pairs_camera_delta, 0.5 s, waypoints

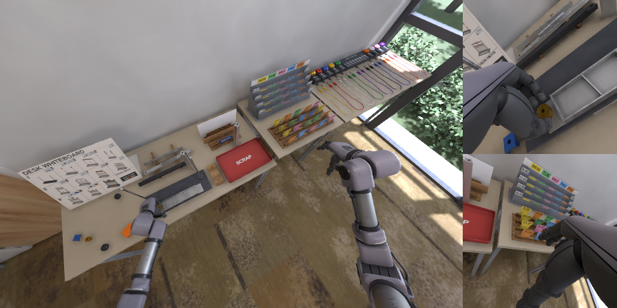R 400 25 659, 0 45 89, 0 -89 45, 96, tips 15 -12 123, 26 105 124, 5 106 125, -16 106 122, -40 102 103. L -406 297 860, 0 45 89, 46 79 -40, 30, tips 15 -25 124, 23 -70 125, 5 -70 125, -11 -40 65, -27 -38 58. Base. Head 0 63. Camera 950, 0 -45 -89

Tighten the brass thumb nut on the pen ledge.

R: position x=+1 y=+0 z=+0 thumb thumb_x=+0 thumb_y=+0 thumb_z=+0 | L: rotation rx=+0.0 ry=-6.0 rz=-11.7 grip=+1 thumb thumb_x=+1 thumb_y=-1 thumb_z=+0 index index_x=+0 index_y=+1 index_z=+0 middle middle_x=+0 middle_y=+1 middle_z=-1 ring ring_x=+0 ring_y=+0 ring_z=+1 little little_x=+0 little_y=+1 little_z=+1 | base forward=+0 left=+0 turn_left=+0.0
